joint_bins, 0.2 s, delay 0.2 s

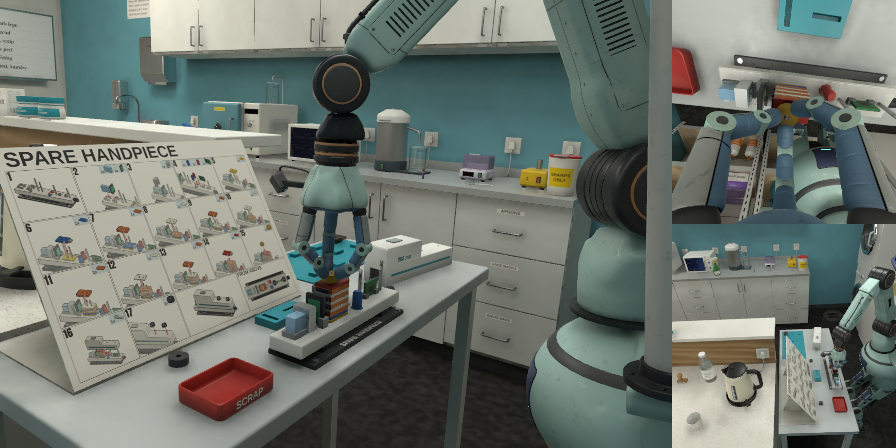R joints -33 10 122 -6 41 151, 315 209 103, 0 0 -100, -39 -92 0, 14, tips 0 -12 141, 19 6 145, -10 8 142. Torso joints 278. Base. Camera -75 800 327, 53 -82 -22, -83 -55 4

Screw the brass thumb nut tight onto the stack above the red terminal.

128 128 128 128 128 128 52 127 128 128 128 128 129 128 128 128 128 128 128 128
